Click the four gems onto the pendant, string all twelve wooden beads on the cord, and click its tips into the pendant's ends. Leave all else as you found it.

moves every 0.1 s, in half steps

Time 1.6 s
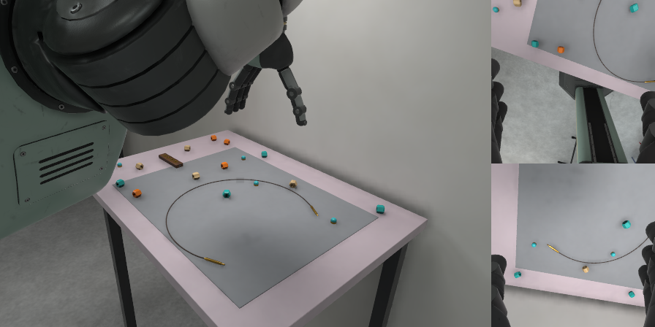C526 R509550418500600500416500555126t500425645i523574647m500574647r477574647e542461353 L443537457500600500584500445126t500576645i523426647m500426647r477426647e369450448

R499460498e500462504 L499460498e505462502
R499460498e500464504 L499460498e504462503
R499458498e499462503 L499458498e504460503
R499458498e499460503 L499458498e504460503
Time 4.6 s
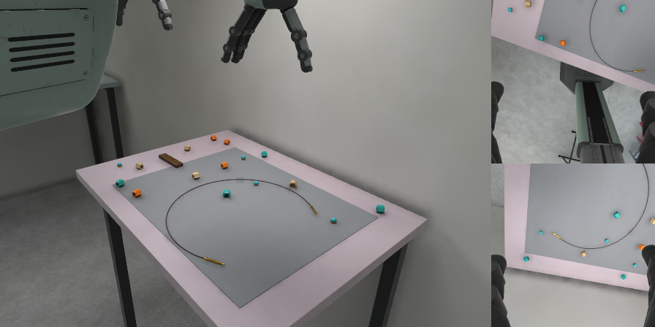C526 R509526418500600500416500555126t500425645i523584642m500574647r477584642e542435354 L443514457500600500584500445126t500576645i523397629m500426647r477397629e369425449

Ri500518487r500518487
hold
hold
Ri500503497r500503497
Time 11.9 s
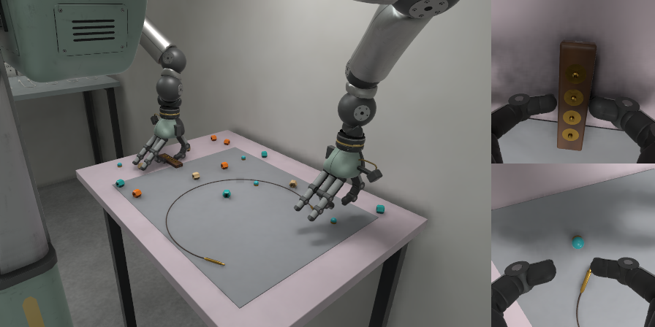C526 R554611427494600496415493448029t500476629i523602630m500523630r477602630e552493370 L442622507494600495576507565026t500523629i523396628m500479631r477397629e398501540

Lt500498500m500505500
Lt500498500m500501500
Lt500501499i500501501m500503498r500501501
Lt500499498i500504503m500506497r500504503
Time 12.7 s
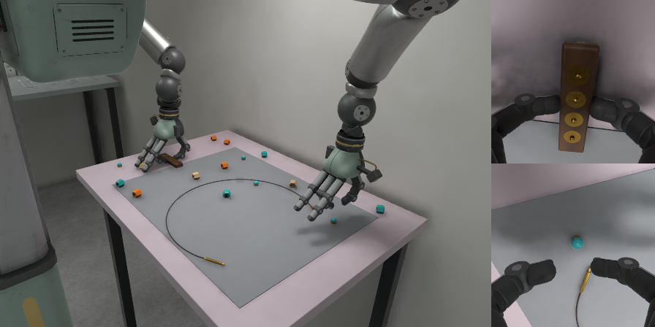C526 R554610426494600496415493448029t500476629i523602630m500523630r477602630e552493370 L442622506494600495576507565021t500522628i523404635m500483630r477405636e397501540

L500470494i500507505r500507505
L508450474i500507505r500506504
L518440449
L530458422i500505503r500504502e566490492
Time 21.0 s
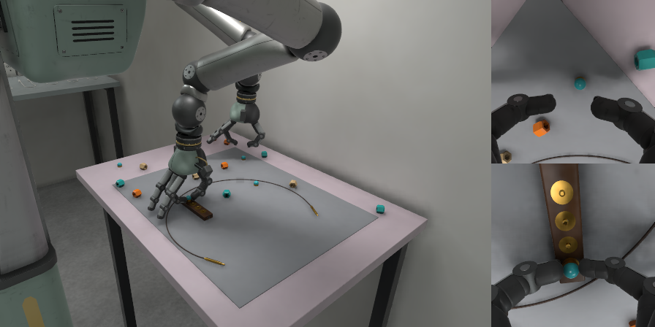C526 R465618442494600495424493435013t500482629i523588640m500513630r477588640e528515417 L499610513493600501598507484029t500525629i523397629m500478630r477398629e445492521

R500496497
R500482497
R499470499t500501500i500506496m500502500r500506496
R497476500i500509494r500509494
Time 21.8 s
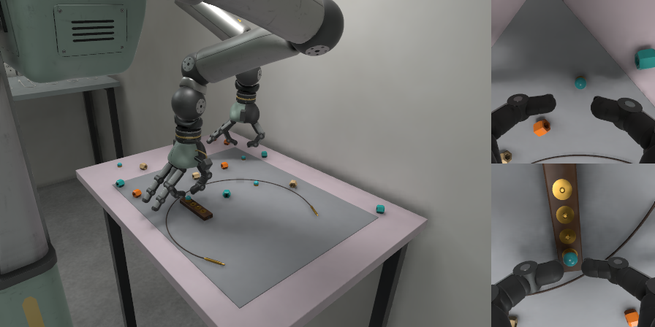C526 R465614442495600495424493435014t500483629i523601631m500515631r477601631e529512418 L499610513493600501598507484029t500525629i523397629m500478630r477398629e445492521

R500500500t500505500m500495500
R499500501
R499500501t500504500m500495500
Rt500504500i500501500m500495500r500501500
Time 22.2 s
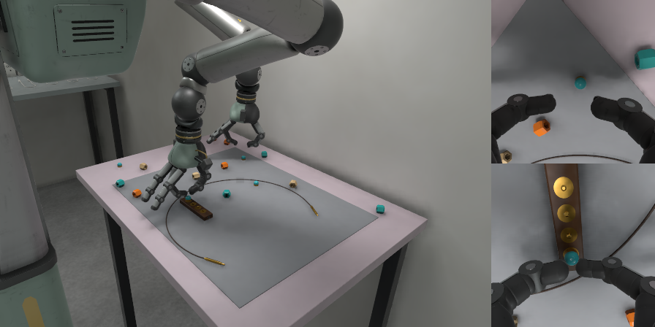C526 R465614443495600495425493435004t500487629i523602629m500509631r477602629e529513418 L499610513493600501598507484029t500525629i523397629m500478630r477398629e445492521

Rm500495500
Rt500504500m500495500
R500504497t500504500m500497500
R500510497t500504500
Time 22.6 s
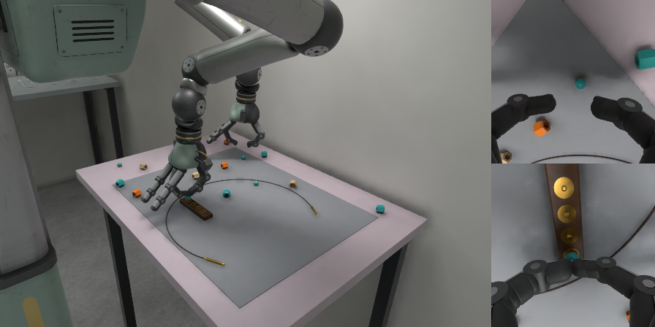C526 R465615443494600495425493435000t500491629i523603629m500506631r477603629e529513418 L499610513493600501598507484029t500525629i523397629m500478630r477398629e445492521

R499516499t500500499m500498498
R500522497t500505496i500498502m500489493r500498502
R499528496t500514490i500496504m500476482r500496504
R499530496t500521484i500493506m500467470r500493506
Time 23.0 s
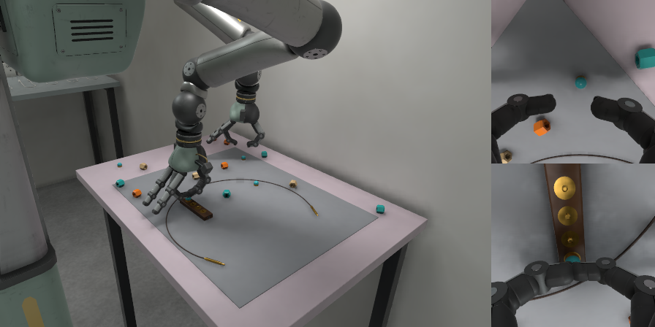C526 R465617443494600496425493435000t500493624i523600631m500505626r477600631e528514417 L499610513494600501598507484029t500525629i523397629m500478630r477398629e445492521

Rt500522485i500493506m500466470r500493506
Rt500521486i500493505m500466472r500493505
R499512496i500493505r500493505
R499500496i500494504r500494504 L500498500
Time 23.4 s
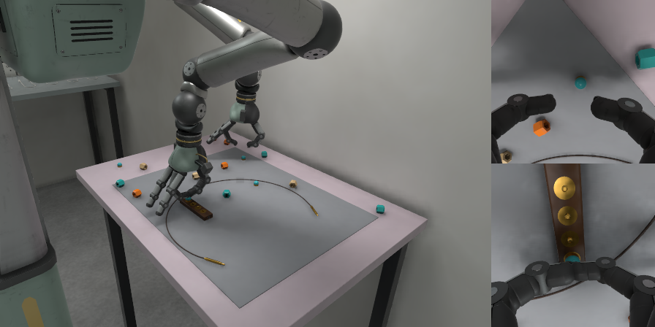C526 R465616443494600496425493435000t500493625i523592638m500504627r477592638e528514417 L499610513493600501598507484029t500525629i523397629m500478630r477398629e445492521

R499498496i500493504m500466470r500493504
Rt500521483i500494504m500466468r500494504
Ri500494503m500467466r500494503
Ri500495502r500495502
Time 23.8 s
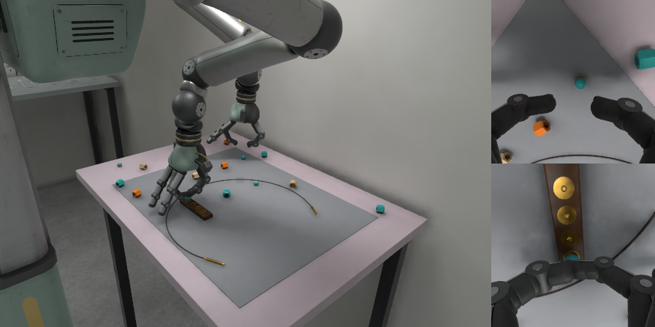C526 R465616443494600496425493435000t500493627i523584643m500503629r477584643e528514418 L499610513493600501598507484029t500525629i523397629m500478630r477398629e445492521

R500502497i500498501m500467467r500498501
R500492497t500514489i500505497m500476479r500505497
R500482497t500497499i500513492m500498495r500513492
R499478499t500485503i500517488m500517502r500517488
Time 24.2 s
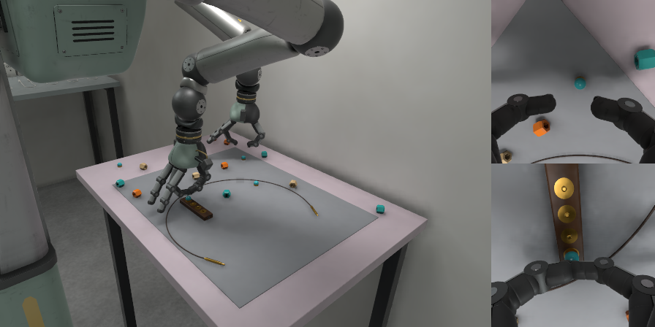C526 R465614443495600495424493435000t500491627i523591638m500504628r477591638e529513418 L499610513493600501598507484029t500525629i523397629m500478630r477398629e445492521

R499478499t500484503m500519502
Ri500509493r500509493
R499496499t500493501
Rt500497500
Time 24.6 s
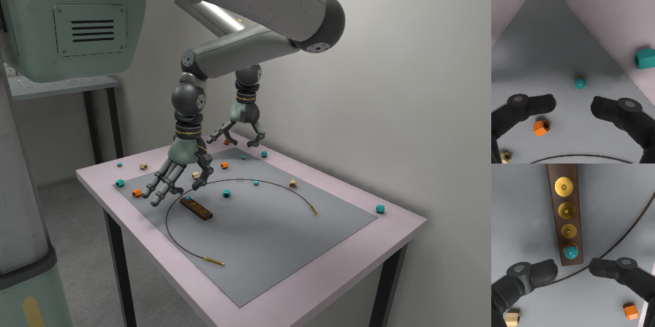C526 R465611443495600496424493435027t500477629i523603629m500522630r477603629e529511418 L499610513493600501598507484029t500525629i523397629m500478630r477398629e445492521

hold
R500498500t500499500
R521498511500498500500
R545498526500492500500
R574498544501472499500
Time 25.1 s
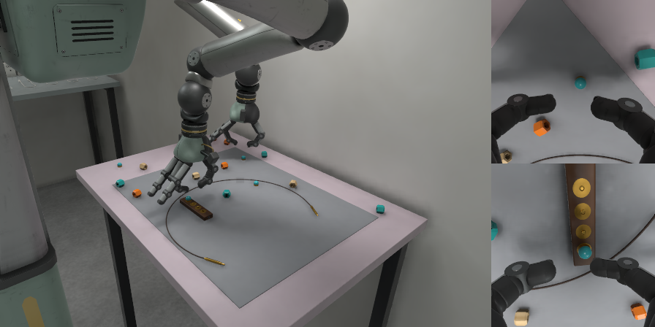C526 R469611446495600495426493433029t500476629i523603629m500522630r477603629e531510417 L499610513493600501598507484029t500525629i523397629m500478630r477398629e445492521

R595496557501450499500e519452497
R603496561500434500500e512446505
R603496564500426500500
R596496559500428500500
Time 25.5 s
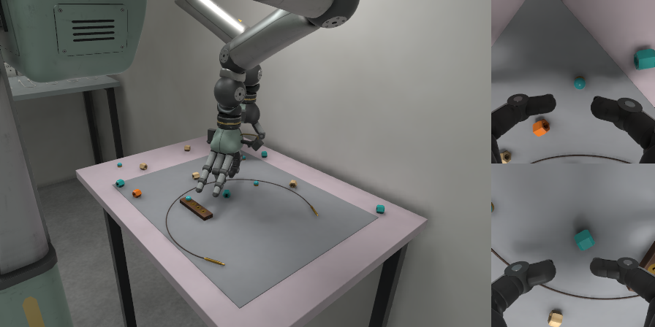C526 R492611459497600493464493407029t500476629i523603629m500522630r477603629e534499417 L499610513493600501598507484029t500525629i523397629m500478630r477398629e445492521

R586494554501436499500
R571496543501454499500
R556496533500470500500
R530498516500484500500
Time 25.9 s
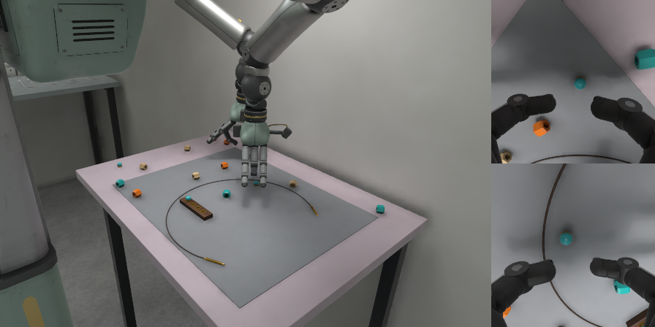C526 R508610469500600493499493400029t500476629i523603629m500522630r477603629e532494420 L499610513493600501598507484029t500525629i523397629m500478630r477398629e445492521

R510498505
hold
hold
hold
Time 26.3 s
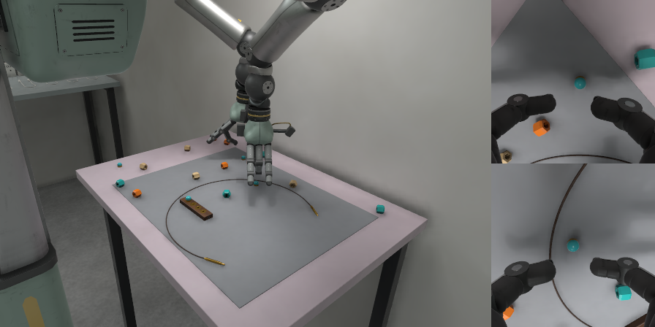C526 R509610470500600493502493400029t500476629i523603629m500522630r477603629e532494421 L499610513493600501598507484029t500525629i523397629m500478630r477398629e445492521

hold
R500500497
hold
hold
R497498497
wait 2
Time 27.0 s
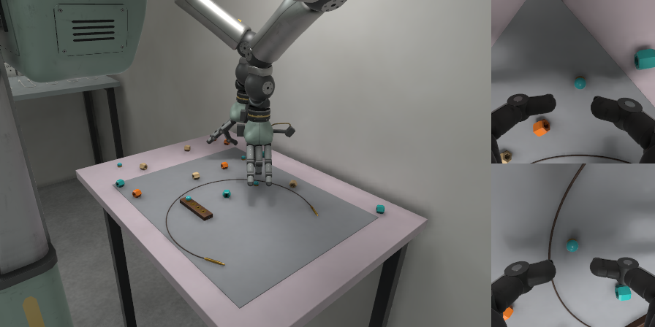C526 R509610470500600493501493400029t500476629i523603629m500522630r477603629e532494421 L499610513493600501598507484029t500525629i523397629m500478630r477398629e445492521

R499530493t500504500m500497500
R498558489t500506500m500495500
R496554490
R499530496m500495500
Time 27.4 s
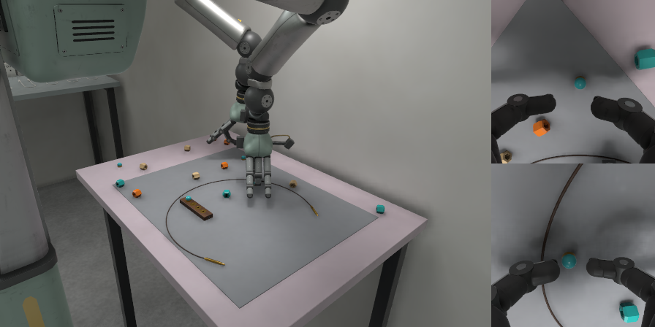C526 R509619469500600493501493400021t500480629i523603629m500518630r477603629e530500421 L499610513493600501598507484029t500525629i523397629m500478630r477398629e445492521

R497514497t500503500m500495500
Rt500503500m500495500
Rt500503500m500495500
R499500499t500503500m500495500
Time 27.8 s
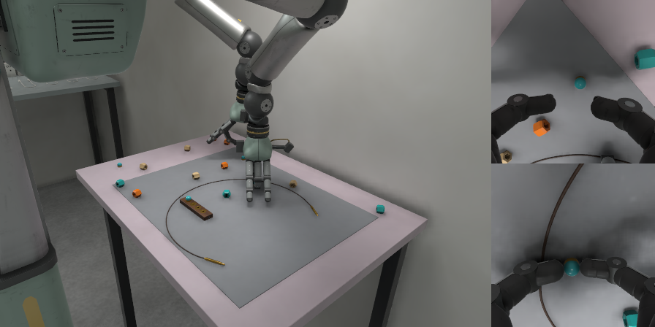C526 R509621469500600493501493400012t500483629i523603629m500513630r477603629e530501421 L499610513493600501598507484029t500525629i523397629m500478630r477398629e445492521

Rt500504500m500495500
Rt500501499m500497499
Rt500503498i500498502m500494497r500498502
Rt500505497i500494505m500491495r500494505
Ri500492506r500492506
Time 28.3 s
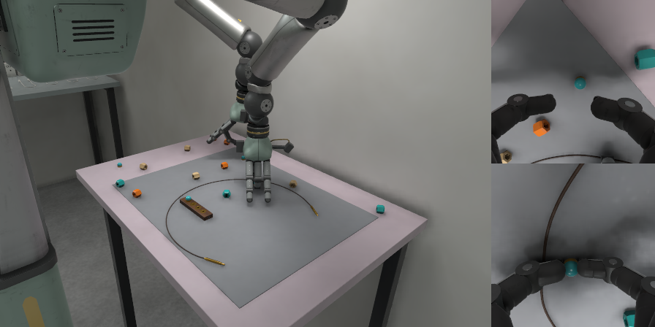C526 R509621469500600493501493400009t500484629i523599632m500510630r477599632e530501421 L499610513493600501598507484029t500525629i523397629m500478630r477398629e445492521

R499496499i500493505r500493505
R499484499i500494505r500494505
R495468494500502500500i500493504r500493504
R470454476500514500500e516472488
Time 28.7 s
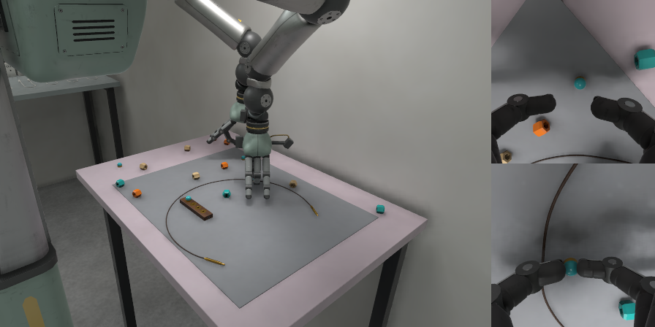C526 R508616468500600493499493400008t500484629i523590639m500510630r477590639e531499421 L499610513493600501598507484029t500525629i523397629m500478630r477398629e445492521

R441448456500530500500e522476477
R421464439501548499500e520500474
R412486432501564499500e513528475
R406500428500570500500e507542478
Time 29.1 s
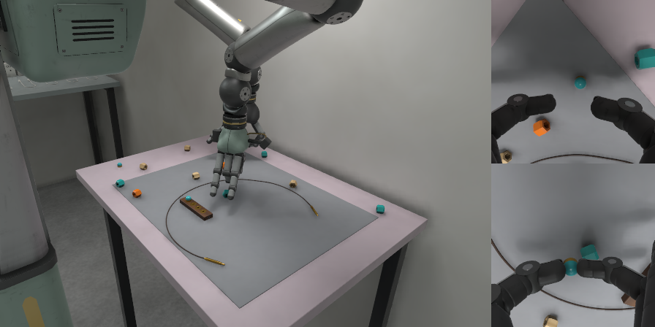C526 R490610455498600495461494408008t500484629i523583643m500510630r477583643e535499415 L499610513493600501598507484029t500525629i523397629m500478630r477398629e445492521

R406500428499572501500e501544483
R413500433499562501500e495540491
R420502438499550501500e490536498
R436510453499530501500
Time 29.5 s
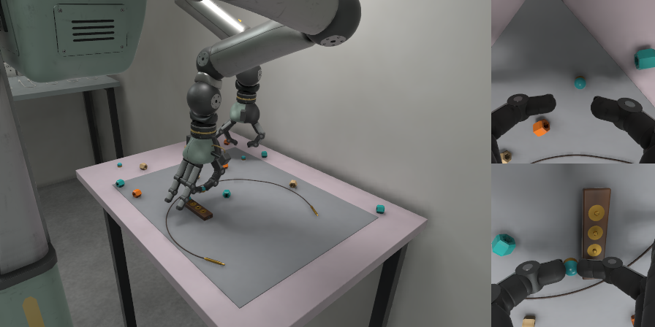C526 R472611441495600496427493432008t500484629i523583644m500510630r477583644e534508413 L499610513493600501598507484029t500525629i523397629m500478630r477398629e445492521

R458518468499512501500
R478514482
R492506494500500500500
R499500499
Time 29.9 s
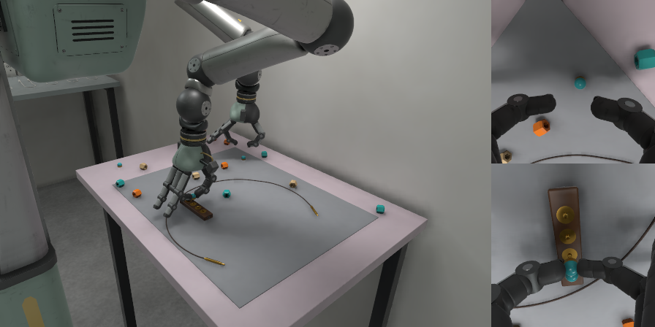C526 R468614438495600495425493434008t500484629i523583644m500510630r477583644e532512414 L499610513493600501598507484029t500525629i523397629m500478630r477398629e445492521

hold
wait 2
R499506499
R497514500
R497516500
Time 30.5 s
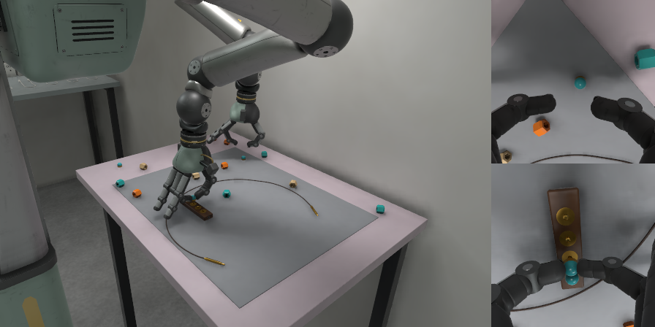C526 R468615438495600495425493434008t500484629i523583644m500510630r477583644e532513414 L499610513493600501598507484029t500525629i523397629m500478630r477398629e445492521

R499514499
R499508499
R499506496
hold
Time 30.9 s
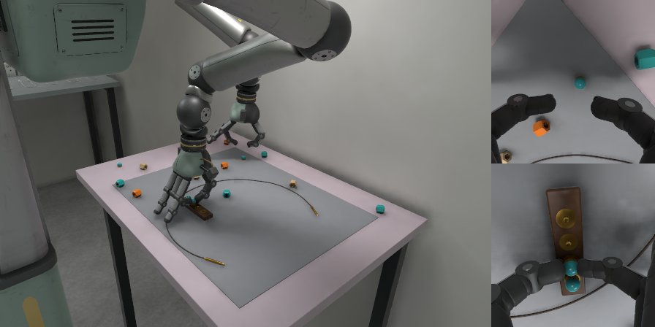C526 R468618438495600495425493434008t500484629i523583644m500510630r477583644e531514414 L499610513493600501598507484029t500525629i523397629m500478630r477398629e445492521

hold
R499500499
hold
Rt500504498i500504497m500494497r500504497
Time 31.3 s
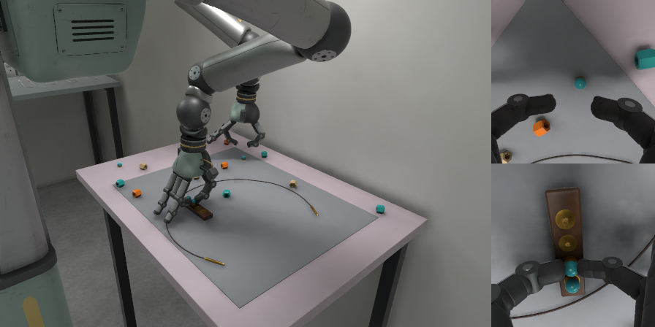C526 R468618438495600495425493434008t500485629i523583644m500510630r477583644e531514414 L499610513493600501598507484029t500525629i523397629m500478630r477398629e445492521

Rt500501499i500502499m500498499r500502499
R499502499t500499500i500501500m500501500r500501500
hold
Rt500499500
Rt500499500m500501500
Rt500498500i500504498m500502500r500503498
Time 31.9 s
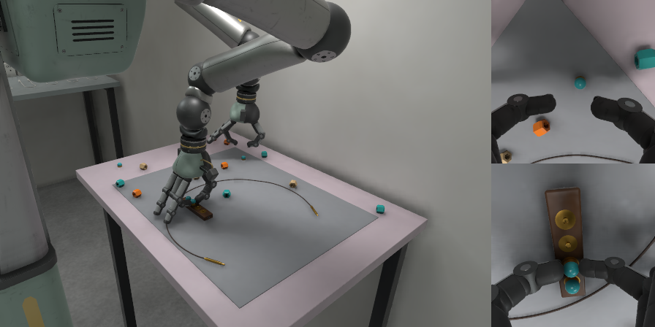C526 R468618438495600495425493434012t500483628i523584643m500512630r477584643e531515414 L499610513493600501598507484029t500525629i523397629m500478630r477398629e445492521

Rm500503500
R499498499m500502500r500502499
R499482499i500503498r500504498
R499468499t500501500i500506496r500510493
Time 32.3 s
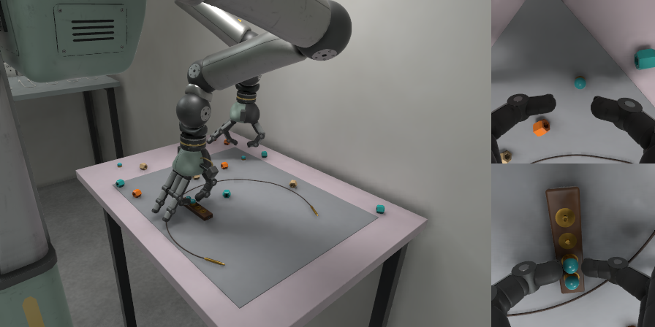C526 R468616438495600495425493434016t500482628i523587642m500515630r477588641e531514414 L499610513493600501598507484029t500525629i523397629m500478630r477398629e445492521

R499476499i500512491r500511492
Ri500509493r500508494
Ri500506496
Ri500510491r500505496
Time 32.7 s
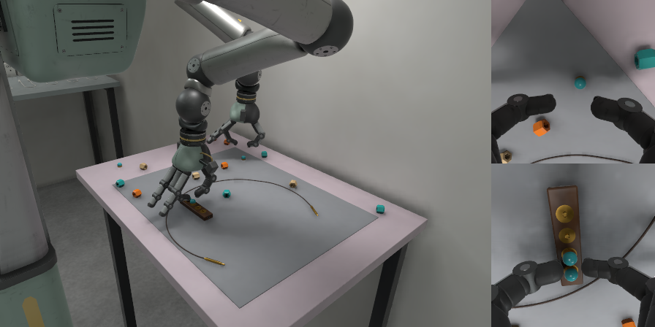C526 R468614438495600495425493434015t500483628i523594636m500515630r477597634e532512414 L499610513493600501598507484029t500525629i523397629m500478630r477398629e445492521

Rt500502500m500498500r500506495
R500500500t500505500i500507494m500495500
R500502500
Rt500504500m500495500
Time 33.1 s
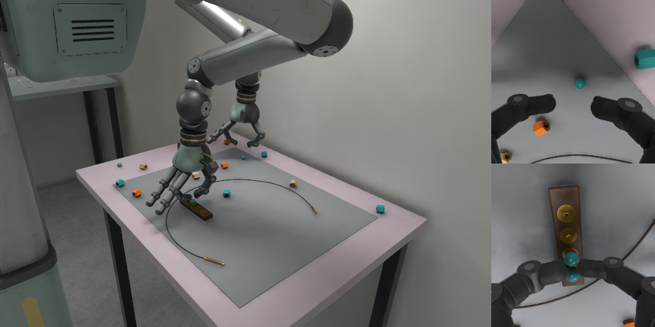C526 R468614438495600495425493434007t500486628i523603629m500511631r477602630e532512414 L499610513493600501598507484029t500525629i523397629m500478630r477398629e445492521

Rt500504500m500495500
Rm500495500
Rt500504500m500496500
R499504499t500504500m500497500
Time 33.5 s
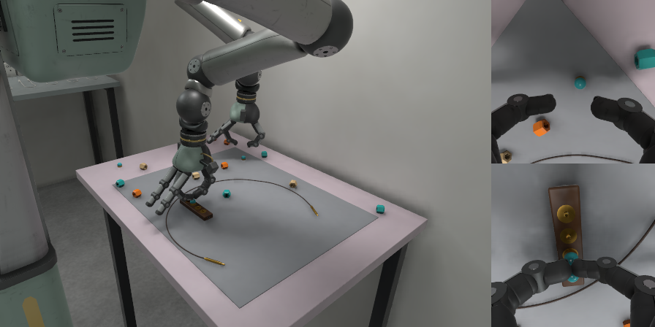C526 R468614438495600495425493434000t500490629i523603629m500506631r477602630e532512414 L499610513493600501598507484029t500525629i523397629m500478630r477398629e445492521

R499508499t500504500
R500516497t500500499
R500524497t500505497i500498502m500490494r500499501
R500530497t500514490i500496504m500476482r500497503
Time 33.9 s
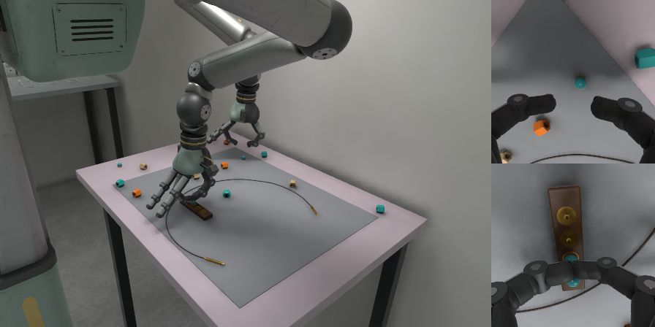C526 R468616439495600496425493434000t500492626i523602630m500505628r477602630e531513414 L499610513494600501598507484029t500525629i523397629m500478630r477398629e445492521

R500532497t500521485i500494505m500467470r500494505
Rt500521485i500493506m500466470r500492506
R500524497t500520487i500494505m500466472r500494505
R500512497i500494505r500493505
